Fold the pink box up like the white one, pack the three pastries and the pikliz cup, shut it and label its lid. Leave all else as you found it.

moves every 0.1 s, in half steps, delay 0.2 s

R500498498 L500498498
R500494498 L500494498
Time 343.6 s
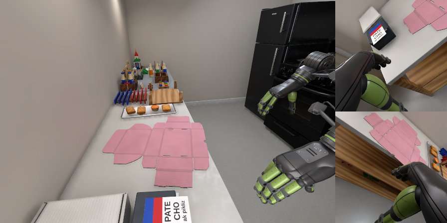C526 R612580398499600500400499503096t515488623i521606624m504606625r487607622l472604602e708548414 L565588314500600500600500498096t515512623i521394624m504394625r487393622l472396602e600558240

R500484498e500488500 L500486498e500486502
R500472498e500474500 L500474498e500474502
R499460498e500464500 L500462498e500462502
R499452498e498460500 L500452498e501458502
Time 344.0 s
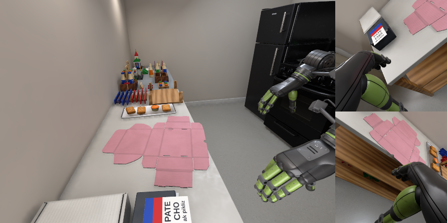C526 R612577398499600500400499503096t515488623i521606624m504606625r487607622l472604602e708547414 L565586315500600500600500498096t515512623i521394624m504394625r487393622l472396602e600557240

R500452498e498460500 L500450498e501458504
R500456498e500462500 L500456498e500460502
R500460498e500462502 L500460498e500460502
R500456498e500460502 L500458498e500458502
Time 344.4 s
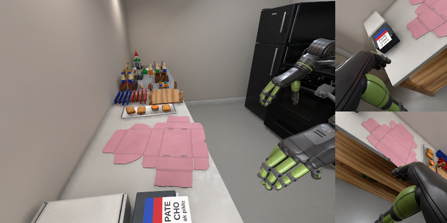C526 R612568398499600500400499503096t515488623i521606624m504606625r487607622l472604602e708538413 L565576314500600500600500498096t515512623i521394624m504394625r487393622l472396602e600548240

R501456496e500460500 L499456498e500458502
R501456496e500460500 L500458498e500458502
R500458498e500460500 L500458498e500458502
R500458498e500460500 L500460498e500460502
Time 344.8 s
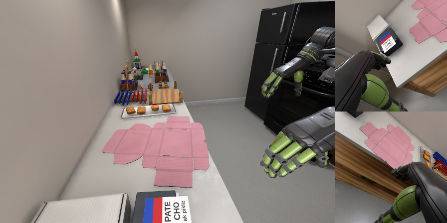C526 R612558398499600500400499503096t515488623i521606624m504606625r487607622l472604602e708529414 L565567314500600500600500498096t515512623i521394624m504394625r487393622l472396602e600539240

R500458498e500462500 L501460496e500460502
R500458498e500462500 L501460496e500460502
R500460498e502462500 L500458498e500460502
R503460497e502462500 L500458498e500460502
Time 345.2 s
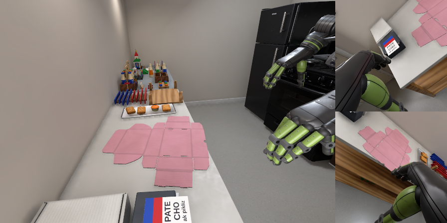C526 R612549398499600500400499503096t515488623i521606624m504606625r487607622l472604602e708520413 L565558314500600500600500498096t515512623i521394624m504394625r487393622l472396602e600530240

R503464497e502464500 L502464499e498462501
R500476498e501470502 L502476499e498472500
hold
R500496498
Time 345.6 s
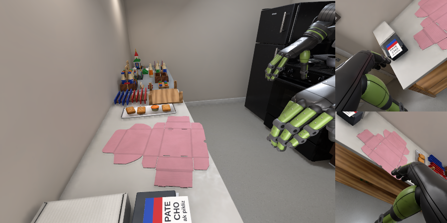C526 R612542398499600500400499503096t515488623i521606624m504606625r487607622l472604602e708512414 L565550315500600500600500498096t515512623i521394624m504394625r487393622l472396602e600522240

hold
hold
L503496497
hold
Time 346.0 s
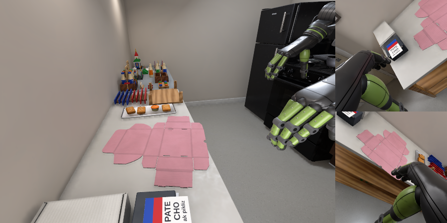C526 R612542398499600500400499503096t515488623i521606624m504606625r487607622l472604602e708510414 L565550315500600500600500498096t515512623i521394624m504394625r487393622l472396602e600520240

B501497500
B502491501
B503484502
B504478503
B506472504
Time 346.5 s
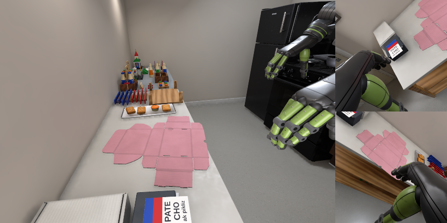C526 R612541398499600500400499503096t515488623i521606624m504606625r487607622l472604602e708510415 L565550315500600501600500498096t515512623i521394624m504394625r487393622l472396602e600520241

B507467504
B508462504
B509457505
B510453506
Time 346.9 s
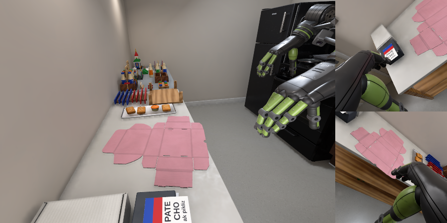C526 R608541410499600500400499502096t515488623i521606624m504606625r487607622l472604602e705510427 L562550326500600500600500499096t515512623i521394624m504394625r487393622l472396602e598520252

B510449507
B511445507
B511443507
B512442507
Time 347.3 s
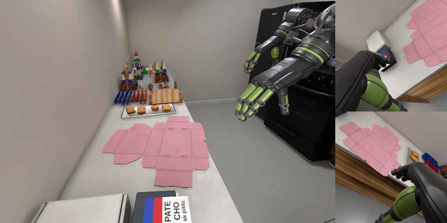C526 R603541429499600500400499500096t515488623i521606624m504606625r487607622l472604602e699510448 L558550344500600500600500501096t515512623i521394624m504394625r487393622l472396602e595520271

B512441507
R501496494 B513440508
B512440508
B512440507
